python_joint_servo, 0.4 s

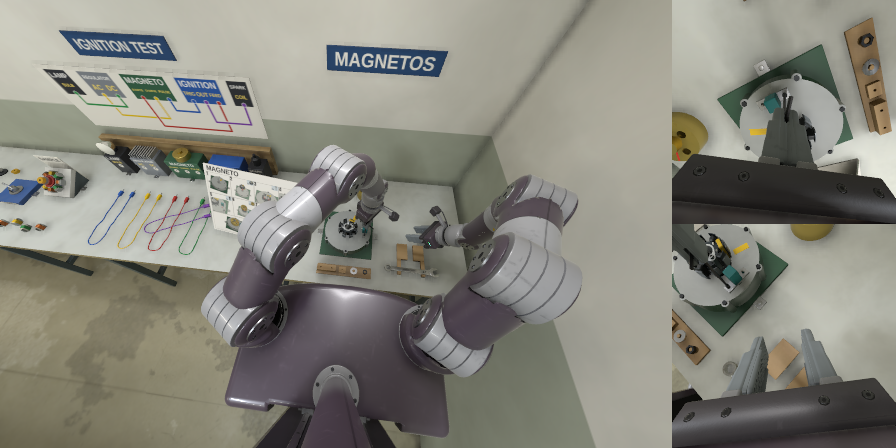R joints 30 27 60 81 85 38 20, 428 -242 933, 39 48 -79, 76 -64 -1, 40. L joints -33 49 26 72 1 34 85, 448 -62 935, -1 0 -100, -79 61 0, 3. Torso joints 829. Base. Camera 8 5 1688, 49 6 -87, 11 -99 0
right.servo_j([0.516, 0.467, 1.050, 1.419, 1.475, 0.658, 0.353])
right.gripper.move(0.040)
left.servo_j([-0.569, 0.852, 0.451, 1.249, 0.014, 0.590, 1.476])
left.gripper.move(0.003)
torso.move(0.829)
base.move(0.000, 0.000, 0.000)

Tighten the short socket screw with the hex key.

right.servo_j([0.516, 0.468, 1.049, 1.418, 1.475, 0.658, 0.354])
left.servo_j([-0.571, 0.859, 0.452, 1.237, 0.011, 0.595, 0.495])
left.gripper.move(0.000)
